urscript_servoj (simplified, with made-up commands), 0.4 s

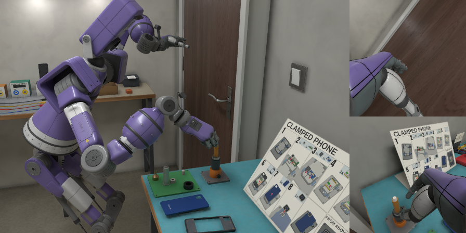R joints 64 40 -19 116 37 -83 75, 587 -198 159, 26 50 -82, 87 -50 -2, 17, tips 15 25 125, 15 69 126, 6 44 73, -10 40 66. L joints 18 141 38 143 -114 110 22, 443 297 447, 94 27 -22, 25 -96 -10, 96, tips 15 12 123, 21 -106 124, 4 -106 125, -13 -107 122. Torso joints 380. Base. Camera 612 -1295 664, -13 93 -35, 99 14 0
right: servoj([1.1237, 0.7035, -0.3363, 2.0162, 0.6375, -1.4554, 1.3021])
right: rq_move(210)
right: set_thumb([0.015, 0.025, 0.125])
right: set_index([0.015, 0.069, 0.126])
right: set_middle([0.006, 0.044, 0.073])
right: set_ring([-0.010, 0.040, 0.066])
left: servoj([0.3117, 2.4691, 0.6664, 2.5002, -1.9943, 1.9230, 0.3831])
left: rq_move(0)
left: set_thumb([0.015, 0.012, 0.123])
left: set_index([0.021, -0.106, 0.124])
left: set_middle([0.004, -0.106, 0.125])
left: set_ring([-0.013, -0.107, 0.122])
set_torso([0.380])
set_base([0.000, 0.000, 0.0000])

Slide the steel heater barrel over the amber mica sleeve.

right: servoj([0.7184, 0.9010, -0.0600, 2.2833, 0.7259, -1.3398, 1.3501])
right: rq_move(205)
right: set_thumb([0.015, 0.023, 0.125])
right: set_index([0.015, 0.070, 0.126])
right: set_middle([0.006, 0.044, 0.074])
set_base([0.000, 0.000, 0.0001])
